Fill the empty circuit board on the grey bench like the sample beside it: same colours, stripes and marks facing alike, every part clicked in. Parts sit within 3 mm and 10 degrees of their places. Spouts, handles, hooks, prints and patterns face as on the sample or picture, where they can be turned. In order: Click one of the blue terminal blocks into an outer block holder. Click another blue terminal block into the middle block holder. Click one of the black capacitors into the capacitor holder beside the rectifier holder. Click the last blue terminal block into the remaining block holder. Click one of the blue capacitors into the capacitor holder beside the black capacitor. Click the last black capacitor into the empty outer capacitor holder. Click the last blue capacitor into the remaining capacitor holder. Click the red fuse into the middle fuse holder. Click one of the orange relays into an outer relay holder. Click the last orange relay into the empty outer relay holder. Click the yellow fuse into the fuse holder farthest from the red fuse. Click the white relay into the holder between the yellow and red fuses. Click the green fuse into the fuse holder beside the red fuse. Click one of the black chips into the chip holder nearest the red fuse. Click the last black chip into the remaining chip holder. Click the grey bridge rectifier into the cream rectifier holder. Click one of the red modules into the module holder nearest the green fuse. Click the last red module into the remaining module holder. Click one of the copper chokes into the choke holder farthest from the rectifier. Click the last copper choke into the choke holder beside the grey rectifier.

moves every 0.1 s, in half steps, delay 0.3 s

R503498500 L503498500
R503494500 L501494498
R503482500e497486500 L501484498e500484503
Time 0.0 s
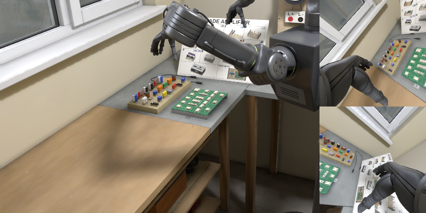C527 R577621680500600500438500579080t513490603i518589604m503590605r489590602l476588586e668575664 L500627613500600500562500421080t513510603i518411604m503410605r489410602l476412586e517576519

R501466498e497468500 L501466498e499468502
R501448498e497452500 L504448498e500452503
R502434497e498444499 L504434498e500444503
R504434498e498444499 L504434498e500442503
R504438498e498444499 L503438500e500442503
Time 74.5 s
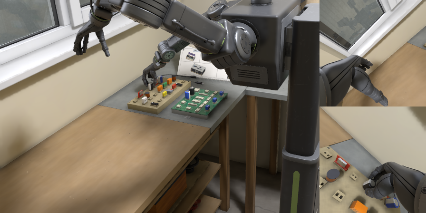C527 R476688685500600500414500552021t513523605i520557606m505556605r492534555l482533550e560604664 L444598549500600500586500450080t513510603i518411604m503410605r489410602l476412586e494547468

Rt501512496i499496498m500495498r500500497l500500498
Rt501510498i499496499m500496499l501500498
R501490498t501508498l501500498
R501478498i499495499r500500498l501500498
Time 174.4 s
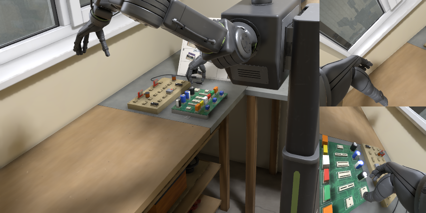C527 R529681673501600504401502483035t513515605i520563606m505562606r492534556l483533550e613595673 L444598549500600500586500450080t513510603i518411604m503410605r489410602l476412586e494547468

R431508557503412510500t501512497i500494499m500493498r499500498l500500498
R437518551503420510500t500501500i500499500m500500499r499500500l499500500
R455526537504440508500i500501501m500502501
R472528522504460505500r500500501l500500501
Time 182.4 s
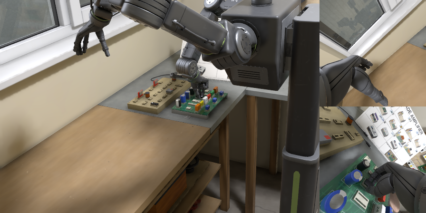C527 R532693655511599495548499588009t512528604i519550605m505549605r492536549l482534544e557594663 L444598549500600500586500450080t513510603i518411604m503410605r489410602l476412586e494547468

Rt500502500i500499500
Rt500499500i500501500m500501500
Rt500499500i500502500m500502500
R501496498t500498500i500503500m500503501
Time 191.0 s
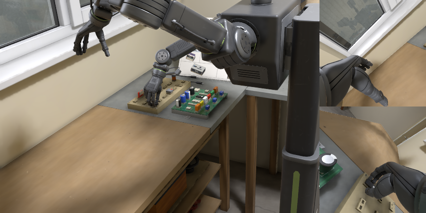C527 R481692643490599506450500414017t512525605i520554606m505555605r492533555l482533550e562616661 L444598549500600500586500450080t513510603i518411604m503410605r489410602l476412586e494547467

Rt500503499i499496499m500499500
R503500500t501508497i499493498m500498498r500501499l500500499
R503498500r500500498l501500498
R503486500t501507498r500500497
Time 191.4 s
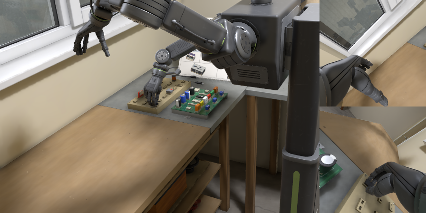C527 R481692642490599506450500414013t512526605i520553606m505551606r492533555l482533550e562616661 L444598549500600500586500450080t513510603i518411604m503410605r489410602l476412586e494547467

R507470500m500497499l501500498
R528448502r500500498l500500498e527462528
R557436506r499500498l500500498e551450543
R590446507
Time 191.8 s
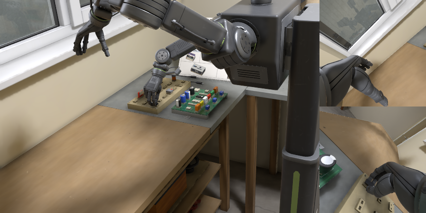C527 R481691643490599506450500414010t513529604i520551605m505551605r492533553l483533548e562616661 L444598549500600500586500450080t513510603i518411604m503410605r489410602l476412586e494547467

R615466510
R631484511i499496499r500501499l500501499
R638494511
R640498512e622476524
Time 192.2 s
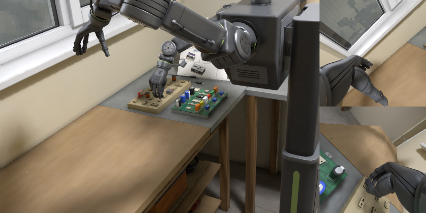C527 R490683643489599506449500414010t513528604i520550605m505551605r492533551l482533546e569609667 L444598549500600500586500450080t513510603i518411604m503410605r489410602l476412586e494547467

R638504511e616478515
R627522511
R609544508
R573554504r500501499l500500499
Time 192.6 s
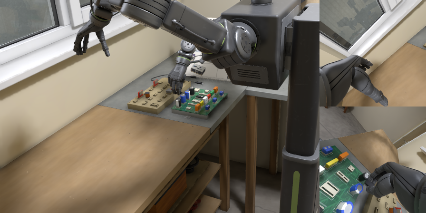C527 R511681645489599506449500414010t513528604i520550605m505551605r492534550l482534545e588605673 L444598549500600500586500450080t513510603i518411604m503410605r489410602l476412586e494547467

R539552503
R516536501
hold
hold
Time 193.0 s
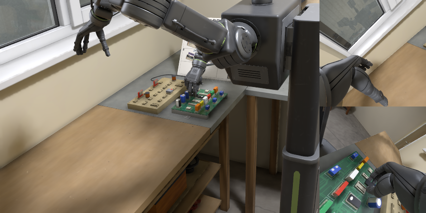C527 R527688646489599506450499414010t513528604i520550605m505551605r492535549l482534545e603604673 L444598549500600500586500450080t513510603i518411604m503410605r489410602l476412586e494547468

hold
hold
hold
R501502498498502499500
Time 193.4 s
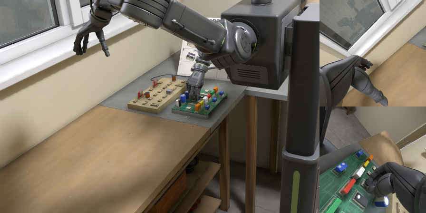C527 R528691647490599506450499414010t513528604i520550605m505551605r492535549l482534544e603606673 L444598549500600500586500450080t513510603i518411604m503410605r489410602l476412586e494547468

R500504500497504498500
R500508500
R502510501
R503510500
R501508498
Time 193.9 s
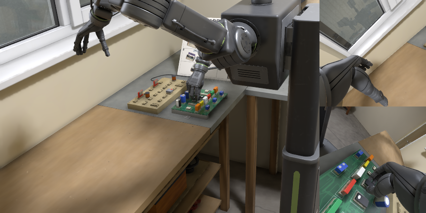C527 R528691647490599505449499414010t513528604i520550605m505551605r492535549l482534544e602606673 L444598549500600500586500450080t513510603i518411604m503410605r489410602l476412586e494547468

R501506498
hold
hold
Rt500505499i500498500m500499500
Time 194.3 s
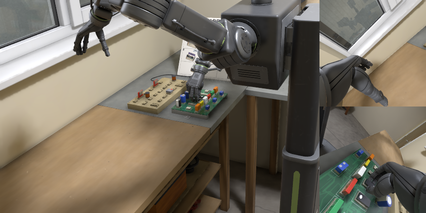C527 R528693647491599504448499415009t512528604i520550605m505550604r492535549l482534544e602607673 L444598549500600500586500450080t513510603i518411604m503410605r489410602l476412586e494547468

R503502500t500502500i500499500
Rt500499500i500501500m500501500
Rt500499500i500502500m500502500
R503496500t500498500i500503500m500503500
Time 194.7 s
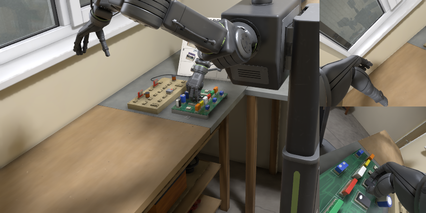C527 R527693647490599504448499415010t512528604i520550605m505550604r492535549l482534544e602607673 L444598549500600500586500450080t513510603i518411604m503410605r489410602l476412586e494547468

R503488500498500499500
R502480501495500489500i500502500
R499476502491500481500i500502500r500500501l500500501
R496482502493500483500m500501501r500500503
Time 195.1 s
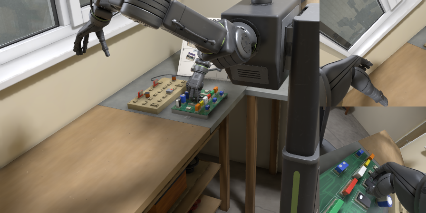C527 R528693647491599504448499415013t512526604i520552605m505552604r492535549l482534544e602607673 L444598549500600500586500450080t513510603i518411604m503410605r489410602l476412586e494547468

Rt501499500l501498503
R500496500m500501501r500500503l501498503
hold
Rm500501500r500500502
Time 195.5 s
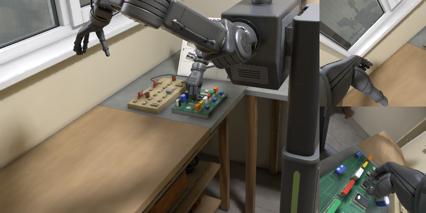C527 R528690647498600501448499415016t512525605i520554606m505553604r492535550l482534545e600606673 L444598549500600500586500450080t513510603i518411604m503410605r489410602l476412586e494547468

Rl500500501
Rt500503500i500496500m500497500r500499503l500501502
Rt500505500i500494500m500495500r500499502
Rt500505500i500494500
Rt500505500i500494500m500495500
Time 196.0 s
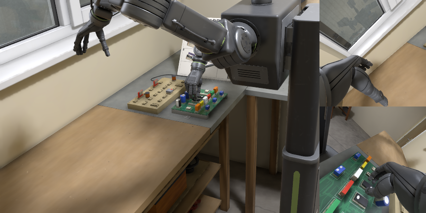C527 R528690647500600500448500415018t513524605i520555606m505555605r492535553l482532548e600606673 L444598549500600500586500450080t513510603i518411604m503410605r489410602l476412586e494547468

Rt500505500i500494500m500495500
Rt500505500i500494500m500495500
Rt500505500i500495499m500495500
Ri499497499m500499500
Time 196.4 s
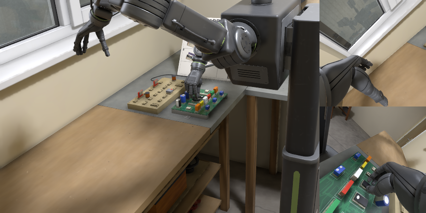C527 R527690647500600500448500415007t513529605i520548606m505549605r492534555l482533550e600606673 L444598549500600500586500450080t513510603i518411604m503410605r489410602l476412586e494547468

Rt500508497i498495498m500496498r500500499
R503506500t502518492i497491496m499492495r500500498l500500498
R503516500t502520491i497490496m499491495r500500497l501500498
R501522498t501509497i499494498m500496499
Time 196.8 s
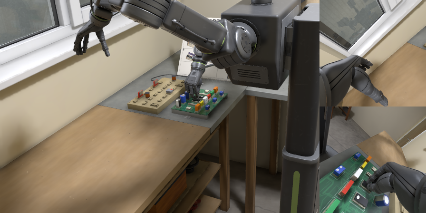C527 R528690647500600500448500415000t513534605i520542605m505544605r492534555l482533550e600606673 L444598549500600500586500450080t513510603i518411604m503410605r489410602l476412586e494547468

R501524498t501501499i500498499m500500501r500500498l501500498
R503528500t502511495i499494497m500495497r500500498
R503530500t503522489i497490495m499491495r500500498l500500498
R503530502t504526486i496488494m499489493r500500498l500500498
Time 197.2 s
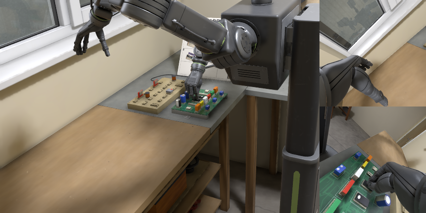C527 R528691647499600500448500415000t512538603i519541605m505542604r492534553l483533548e599607673 L444598549500600500586500450080t513510603i518411604m503410605r489410602l476412586e494547468

R504528501r500500498
R504512501m499491494r500500498l500501498e494498501
R503498502
R503494502
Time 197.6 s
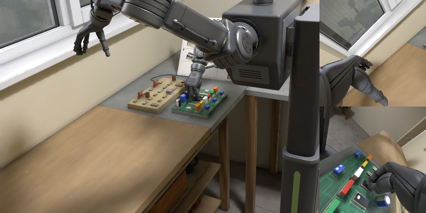C527 R527691647499600500448500415000t513538603i520539604m505540603r492534551l483533546e599608673 L444598549500600500586500450080t513510603i518411604m503410605r489410602l476412586e494547468

Rr499501499l500501499
hold
hold
Rr500501499
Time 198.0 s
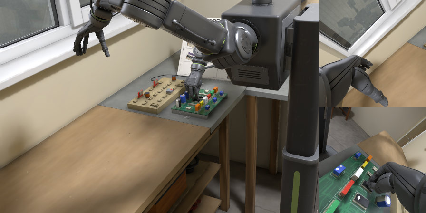C527 R527691647500600500448500415000t512539603i520539604m504540603r492534549l482534544e599607673 L443599549500600500586500450080t513510603i518411604m503410605r489410602l476412586e494547468

hold
Rr500501499
Rr500501499
R503492500t504520489i497492496m500493496r500501500
